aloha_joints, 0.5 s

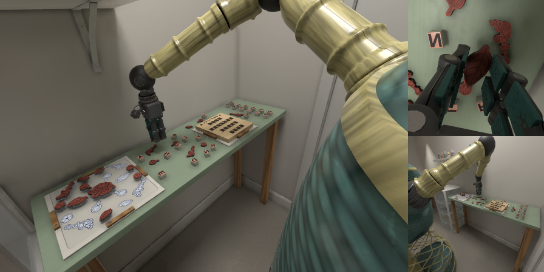R joints 126 27 41 96 -58 -62 -39, 788 -148 81, 0 -2 -100, 100 -7 0, 27. Torso joints 503. Base. Camera 158 164 453, 64 -58 -51, -70 -71 -8
[2.199, 0.466, 0.723, 1.676, -1.010, -1.082, -0.679, 0.25, 0.503, 0.000, 0.000, 0.000]

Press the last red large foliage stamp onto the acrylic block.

[2.170, 0.332, 0.805, 1.699, -1.009, -1.066, -0.673, 0.00, 0.503, 0.000, 0.000, 0.000]
